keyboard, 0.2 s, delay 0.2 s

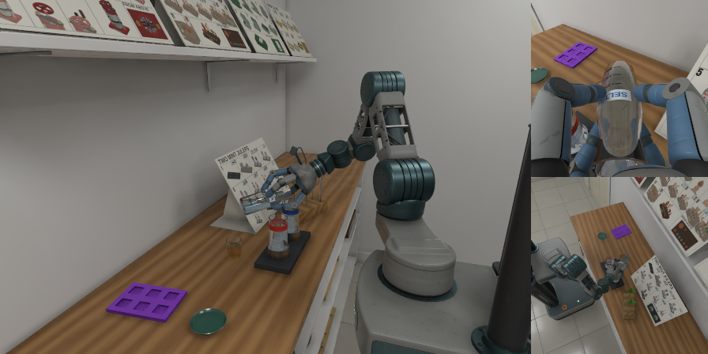R 13 392 1009, -85 47 -22, 14 62 77, 52, tips 0 -36 157, 36 0 157, 0 35 157, -34 0 157. Base. Camera 564, -1 31 95, 100 2 0

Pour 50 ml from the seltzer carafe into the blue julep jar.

> w1 x14
